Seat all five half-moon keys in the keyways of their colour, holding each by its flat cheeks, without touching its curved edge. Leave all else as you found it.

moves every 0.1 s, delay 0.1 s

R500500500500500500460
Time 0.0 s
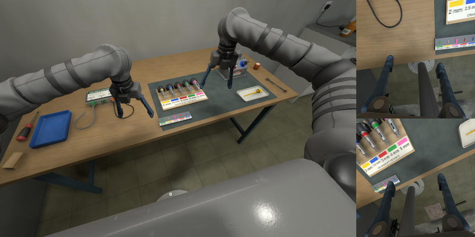C553 R544605376500600500600500502124e609555327 L451615339500600500600500502124e382558291

R496501498500499500460 L497499497
R490504496500497500460 L493498492
R480508491500496500460 L486496484
R470513487500494500460 L480494475
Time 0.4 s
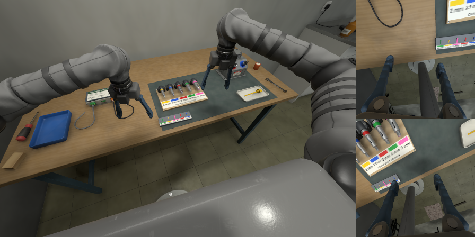C553 R541606375500600500600500504082e608555327 L449615337500600500600500502124e380558290

R460517483500494500460 L475492470
R453521480500493500460 L474492468
R449525478500493500467 L477493472
R448528477500493500500 L482494477
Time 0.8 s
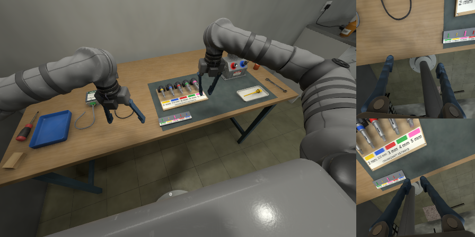C553 R529611370500600500599500510019e603557330 L442613328500600501600500502124e373556283

R449530477500493500500e467521514 L488496485
R450532478500493500500
R452535479500493501500
R454539479500493501500
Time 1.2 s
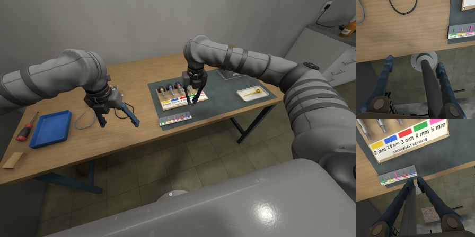C553 R511622362501600500598499519009e590565336 L438612323500600500600500502124e368554278

R459540482500493501500
R466539485500493501500 L500500500
R476533489500494501500
R485527493500495500500e487522498
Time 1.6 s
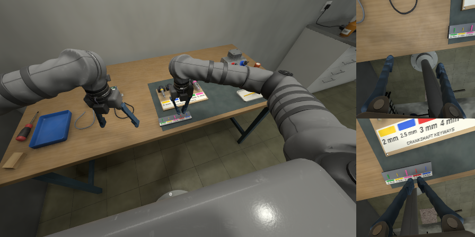C553 R500633357500600500597500526009e582571338 L438612323500600500600500502124e368554278

R491519496500496500500
R496513498
R498508499
hold
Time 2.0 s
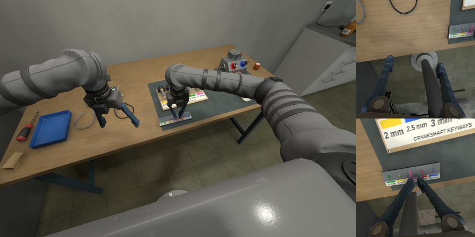C553 R497640356501600500595500530009e578577337 L438611323500600500600500502124e368554278

hold
hold
hold
R500505501
R500510502
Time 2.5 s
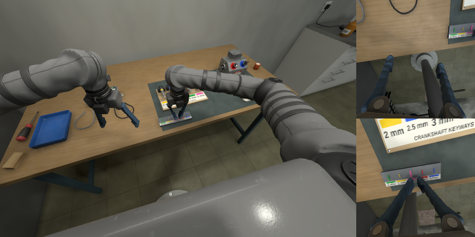C553 R497640356500600500595500530009e578578337 L438612323500600500600500502124e368554278

R500513502
R500512501
R500510500
R500508500
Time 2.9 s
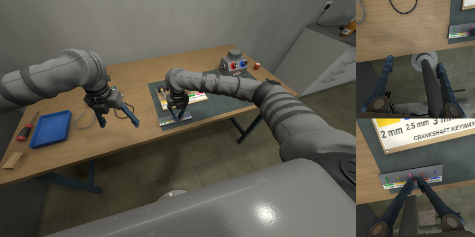C553 R497644356500600500595500530009e578580336 L438612323500600500600500502124e368554278

R500506500
R500503500
R500499500
R500496500
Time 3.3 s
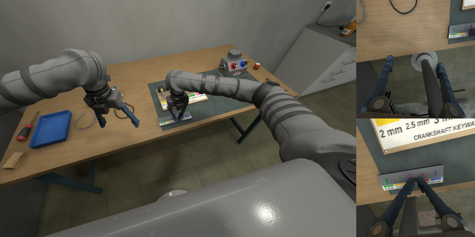C553 R497645356500600500595500530009e578581336 L438612323500600500600500502124e368554278

R496493505
R491491509
R487493514
R486497515
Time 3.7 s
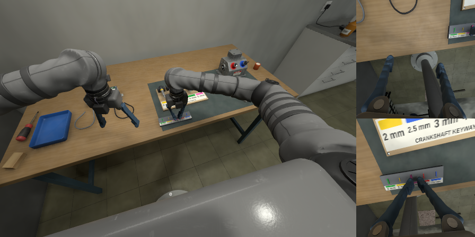C553 R495643359500600500595500530009e575579337 L438612323500600500600500502124e368554278

R490502511
R494505506
R498505502
hold
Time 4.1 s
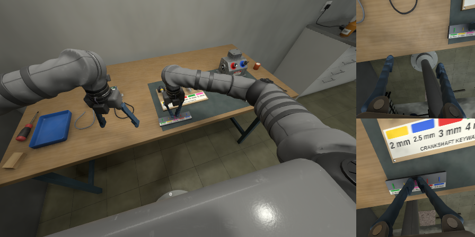C553 R492644361501600499595500530009e572579338 L438612323500600500600500502124e368554278

hold
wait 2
R500502500500500501500
R500504500499500502500
R500505500
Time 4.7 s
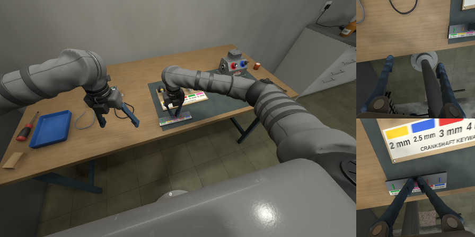C553 R492645361500600500595500530009e573580337 L438612323500600500600500502124e368554278

R500505500
hold
R499503500500500500490
hold
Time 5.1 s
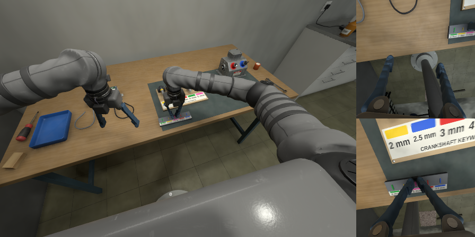C553 R493645361499600499595502530009e573581337 L438611323500600500600500502124e368554278

hold
hold
hold
hold
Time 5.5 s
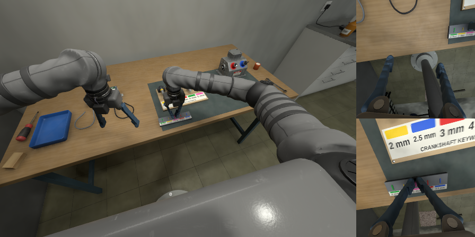C553 R492646361499600499595501530003e573581337 L438612323500600500600500502124e368554278

hold
hold
hold
hold
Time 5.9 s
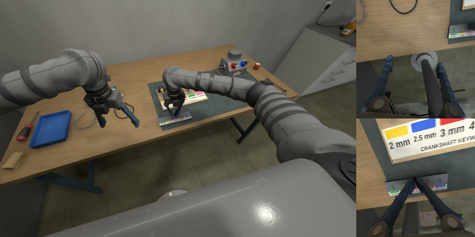C553 R492646361499600499595501530003e573581337 L438611323500600500600500502124e368554278

hold
hold
hold
hold
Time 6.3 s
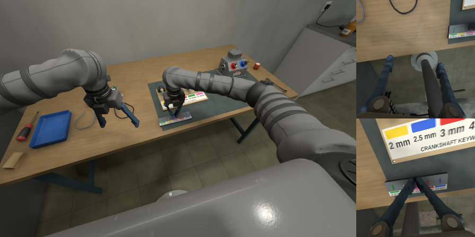C553 R492646361499600499595501530003e573581337 L438611323500600500600500502124e368554278

hold
hold
hold
hold
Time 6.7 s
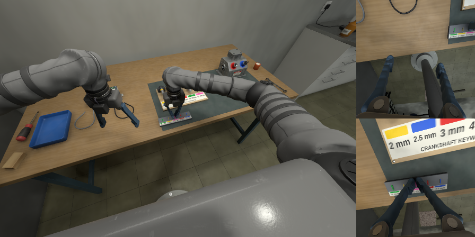C553 R492646361499600499595501530003e573581337 L438611323500600500600500502124e368554278

hold
hold
hold
hold
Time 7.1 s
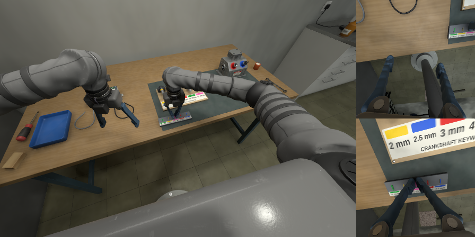C553 R492646361499600499595501530003e573581337 L438611323500600500600500502124e368554278

hold
hold
R500500499
R500498499
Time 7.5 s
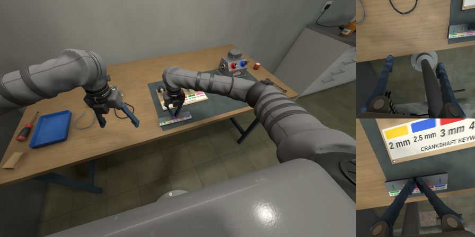C553 R492646361499600499595501530003e573581337 L438611323500600500600500502124e368554278

R500495499
R500491500
R502487505
R505483510501500500500
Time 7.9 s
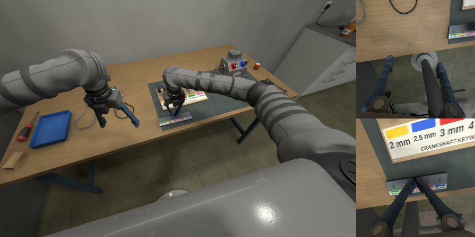C553 R492644361499600499595502530003e573579337 L438612323500600500600500502124e368554278

R512480521502499500500
R518477531e508489502
R525478542502499499500
R528479548502499499500
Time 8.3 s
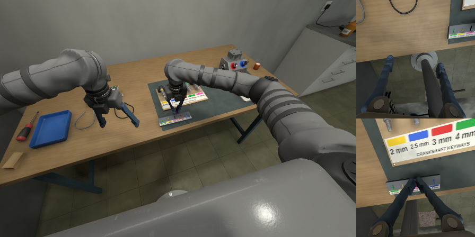C553 R496638368499600501595501531003e575576338 L438611323500600500600500502124e368554278

R531483552
R531485554503499499500
R532488555
R532490555504499499500
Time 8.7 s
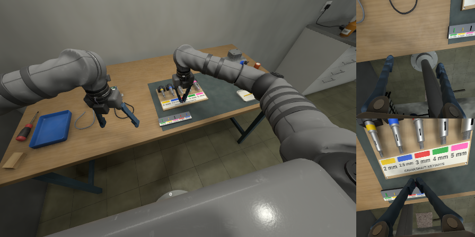C553 R506632385499600502595500532003e576572339 L438612323500600500600500502124e368554278

R533493555
R533494555504499499500
R533497555
R532499555504499499500
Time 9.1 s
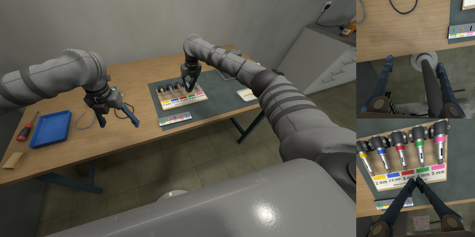C553 R515630400500600504595499532003e574571340 L438611323500600500600500502124e368554278

R529502550
R525504544504499499500
R519505534
R514506525
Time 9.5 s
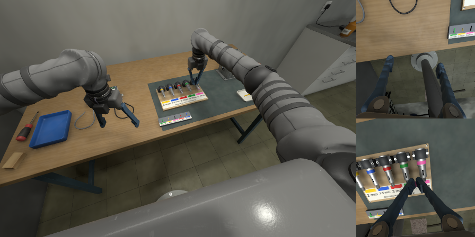C553 R525630418500600507594498533003e565568342 L438612323500600500600500502124e368554278

R508508515502500499500
R504509507
R502509503
R500507500
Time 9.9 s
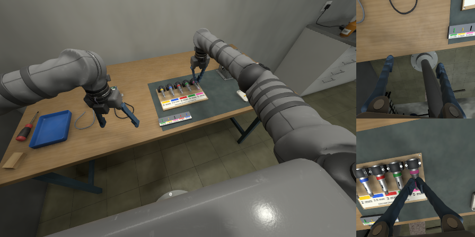C553 R528632423501600508594496534003e562568342 L438612323500600500600500502124e368554278

R500505500
hold
hold
hold
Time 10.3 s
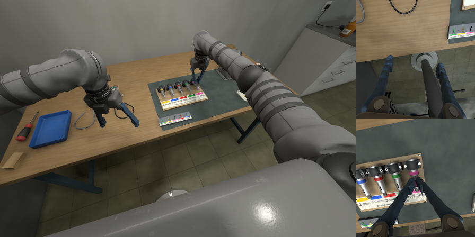C553 R528634423501600509594496534003e562569342 L438612323500600500600500502124e368554278

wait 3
R500501500500500501500
R500502500499501502500
hold
hold
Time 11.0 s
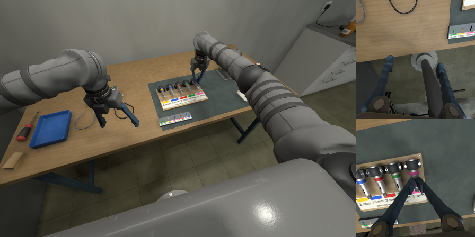C553 R528634423500600508594497533003e562569342 L438612323500600500600500502124e368554278

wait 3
R499500500
R499500500500499499500
hold
hold
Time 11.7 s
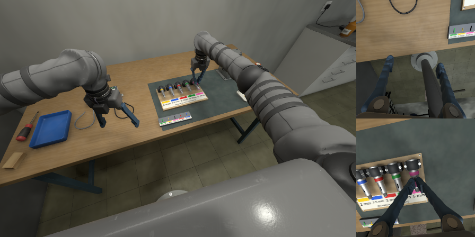C553 R528635423500600508594498533003e561569342 L438612323500600500600500502124e368554278

hold
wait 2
R500500500501500498500
R500500500501500497500
hold
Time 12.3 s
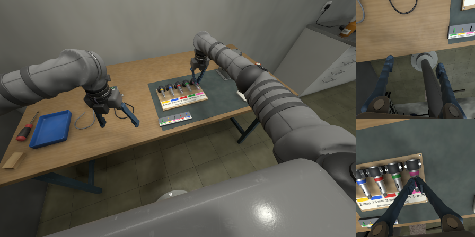C553 R528634423501600508594496534003e561569342 L438612323500600500600500502124e368554278

hold
hold
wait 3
R501500500500499499500
R501501500
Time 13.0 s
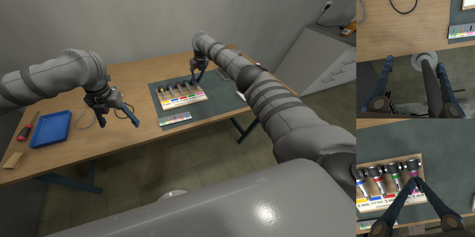C553 R528634423503600509594494534003e561569342 L438612323500600500600500502124e368554278

R500502500
R500503500
hold
R500501500
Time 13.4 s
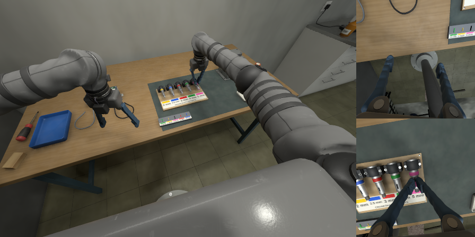C553 R528635423504600509594494534003e560569342 L438612323500600500600500502124e368554278

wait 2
R500501500
R500502500
R500503500
R500504500
hold
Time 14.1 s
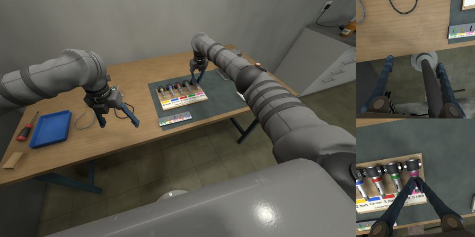C553 R528636423504600509594494534003e560569342 L438612323500600500600500502124e368554278

R500502500500500500510
R500501500500500500504
hold
hold
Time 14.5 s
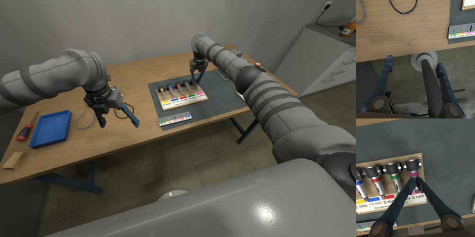C553 R528636423504600509594494534015e560570342 L438612323500600500600500502124e368554278

hold
hold
hold
hold
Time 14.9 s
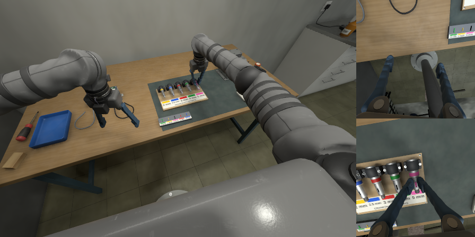C553 R528637423504600509594494534010e560570342 L438612323500600500600500502124e368554278

hold
R500494500
R501489500
R504489499498500501500
R507493498495501502500
R510498497493501503500
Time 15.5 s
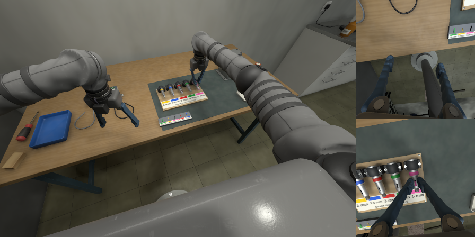C553 R528634423504600509594494534010e561569342 L438611323500600500600500502124e368554278

R510500497493501503500
R507501497495500502500
R504502498497500501500
R501503500
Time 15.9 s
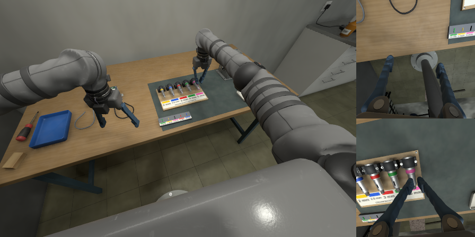C553 R531634422500600501594499534010e557566342 L438612323500600500600500502124e368554278

R500505501
R499506501
R499506501
R500505501
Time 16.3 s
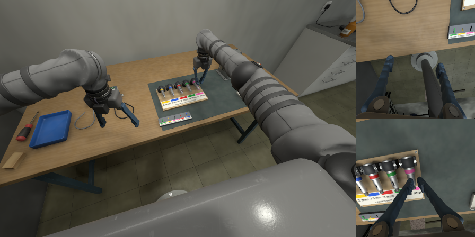C553 R531635422500600500594500534010e555566342 L438612323500600500600500502124e368554278

hold
R500498500
R500495500
R500494500
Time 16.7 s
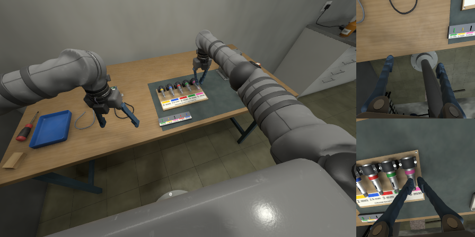C553 R531636423500600500594500534010e555566343 L438612323500600500600500502124e368554278

hold
hold
hold
R497496495
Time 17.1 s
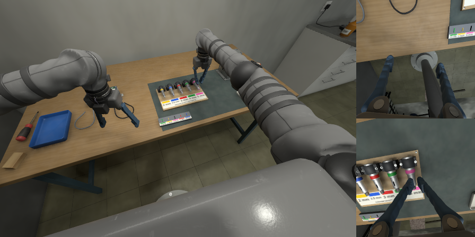C553 R531634423500600500594500534010e555566343 L438612323500600500600500502124e368554278

R493492489
R484490478500501500500
R476490467
R468492456
